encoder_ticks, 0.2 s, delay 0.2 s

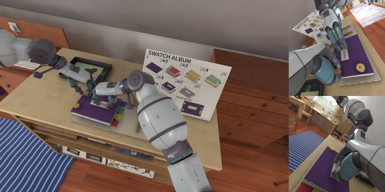R joints 88 37 -59 95 107 -66 -54, 695 1 99, -4 28 -96, -13 95 28, 25, tips 21 35 153, 30 81 154, 6 81 154. L joints 121 51 -102 105 97 -43 -16, 722 127 93, 1 1 -100, -43 90 1, 17, tips 21 -38 153, 34 -75 155, 9 -76 154. Torso joints 404. Base. Camera 369 -301 672, 61 19 -77, 37 -92 7
3046,2467,1373,3128,3261,1292,1437,25,21,35,153,30,81,154,6,81,154,3423,2632,884,3237,3153,1557,1861,17,21,-38,153,34,-75,155,9,-76,154,404,0,0,2048

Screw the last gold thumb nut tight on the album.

3039,2466,1373,3123,3263,1295,1429,32,21,28,154,30,82,155,6,82,154,3338,2571,1003,3100,3379,1333,1355,2,22,-51,150,32,-68,153,9,-71,152,406,0,0,2048
